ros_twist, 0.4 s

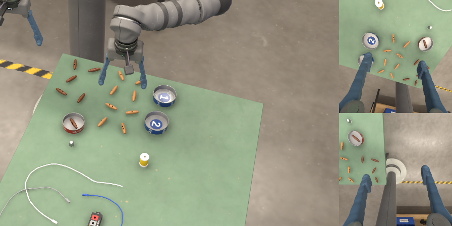R 469 -147 1060, 0 0 -100, 0 -100 0, 124. L 559 187 1019, 0 0 -100, 3 -100 0, 113. Camera 1635 230 2300, -60 6 -79, -5 99 12

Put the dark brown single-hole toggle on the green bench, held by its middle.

right_twist: {linear: {x: 0.000, y: 0.000, z: 0.000}, angular: {x: 0.00, y: 0.00, z: 0.00}}
right_gripper: {position: 0.124}
left_twist: {linear: {x: 0.026, y: -0.151, z: -0.130}, angular: {x: 0.00, y: 0.01, z: 0.49}}
left_gripper: {position: 0.044}
